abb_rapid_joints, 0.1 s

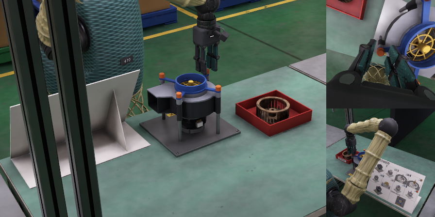R joints 141 18 56 111 -46 -66 75, 595 55 204, 0 0 -100, -11 -99 0, 32. Torso joints 508. Base. Camera 1816 -1129 987, -68 55 -49, 65 76 -4
MoveAbsJ [140.6,17.6,55.9,111.1,-46.2,-65.7,74.7], vmax, fine, tool0;
g_MoveTo 32.4;
Set_torso [507.8];
Set_base [0.0,0.0,0.0];

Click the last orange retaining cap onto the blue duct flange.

MoveAbsJ [141.8,18.2,57.2,109.6,-44.7,-68.4,73.6], vmax, fine, tool0;
g_MoveTo 32.9;
Set_base [0.0,0.1,0.0];
